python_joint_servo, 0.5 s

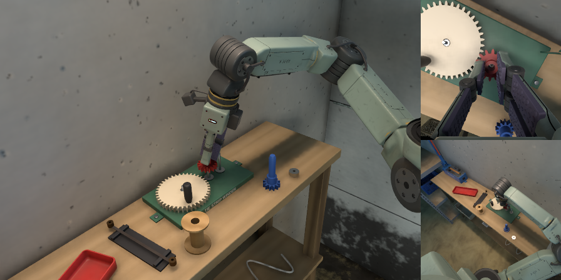R joints 34 110 -66 113 -76 95 60, 634 212 86, 25 11 -96, 42 -91 0, 15. Torso joints 533. Camera 121 677 552, 62 -58 -53, -71 -71 -6
arm.servo_j([0.593, 1.911, -1.147, 1.977, -1.328, 1.663, 1.043])
arm.gripper.move(0.015)
torso.move(0.533)

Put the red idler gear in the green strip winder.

arm.servo_j([0.592, 1.909, -1.161, 1.984, -1.330, 1.659, 1.063])
arm.gripper.move(0.000)
